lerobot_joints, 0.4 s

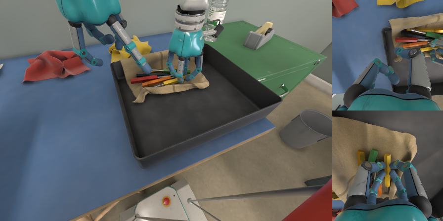R joints 51 49 -64 108 66 -86 -68, 401 -211 25, -1 0 -100, -70 71 1, 16, tips 0 -15 122, 14 0 123, 0 14 122, -15 0 122. L joints 83 16 -77 91 -113 86 35, 430 -38 122, 25 -1 -97, 52 -84 14, 43, tips 0 28 123, -17 0 79, 0 -28 123, -99 0 106. Torso joints 466. Base. Head -26 52. Camera 145 -33 253, 56 -27 -78, -44 -90 0
{"right_j1.pos": 51.2, "right_j2.pos": 48.6, "right_j3.pos": -64.0, "right_j4.pos": 108.2, "right_j5.pos": 66.3, "right_j6.pos": -86.3, "right_j7.pos": -68.0, "right_grip.pos": 13, "right_thumb_x.pos": 0.0, "right_thumb_y.pos": -15.0, "right_thumb_z.pos": 122.1, "right_index_x.pos": 14.1, "right_index_y.pos": 0.0, "right_index_z.pos": 122.5, "right_middle_x.pos": 0.0, "right_middle_y.pos": 14.4, "right_middle_z.pos": 122.3, "right_ring_x.pos": -15.3, "right_ring_y.pos": 0.0, "right_ring_z.pos": 122.4, "left_j1.pos": 82.9, "left_j2.pos": 15.8, "left_j3.pos": -77.2, "left_j4.pos": 91.4, "left_j5.pos": -112.8, "left_j6.pos": 85.7, "left_j7.pos": 34.9, "left_grip.pos": 34, "left_thumb_x.pos": 0.0, "left_thumb_y.pos": 28.2, "left_thumb_z.pos": 123.3, "left_index_x.pos": -17.5, "left_index_y.pos": 0.0, "left_index_z.pos": 79.3, "left_middle_x.pos": 0.0, "left_middle_y.pos": -28.4, "left_middle_z.pos": 122.8, "left_ring_x.pos": -98.8, "left_ring_y.pos": 0.0, "left_ring_z.pos": 106.1, "t1.pos": 466.5, "forward.pos": 0.0, "left.pos": 0.0, "turn_left.pos": 0.0, "pan.pos": -25.8, "tilt.pos": 51.6}

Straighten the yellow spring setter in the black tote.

{"right_j1.pos": 52.2, "right_j2.pos": 49.5, "right_j3.pos": -63.0, "right_j4.pos": 109.8, "right_j5.pos": 67.8, "right_j6.pos": -87.7, "right_j7.pos": -67.3, "right_grip.pos": 0, "right_thumb_x.pos": 0.0, "right_thumb_y.pos": -8.7, "right_thumb_z.pos": 119.0, "right_index_x.pos": 2.8, "right_index_y.pos": 0.0, "right_index_z.pos": 116.8, "right_middle_x.pos": 0.0, "right_middle_y.pos": 2.3, "right_middle_z.pos": 116.5, "right_ring_x.pos": -3.1, "right_ring_y.pos": 0.0, "right_ring_z.pos": 116.6, "left_j1.pos": 82.9, "left_j2.pos": 15.7, "left_j3.pos": -77.2, "left_j4.pos": 91.3, "left_j5.pos": -112.8, "left_j6.pos": 85.7, "left_j7.pos": 34.9, "left_grip.pos": 35, "left_thumb_x.pos": 0.0, "left_thumb_y.pos": 28.2, "left_thumb_z.pos": 123.3, "left_index_x.pos": -17.3, "left_index_y.pos": 0.0, "left_index_z.pos": 79.5, "left_middle_x.pos": 0.0, "left_middle_y.pos": -28.6, "left_middle_z.pos": 123.4, "left_ring_x.pos": -99.4, "left_ring_y.pos": 0.0, "left_ring_z.pos": 105.5, "t1.pos": 466.6, "forward.pos": 0.0, "left.pos": 0.0, "turn_left.pos": 0.0, "pan.pos": -25.8, "tilt.pos": 51.6}
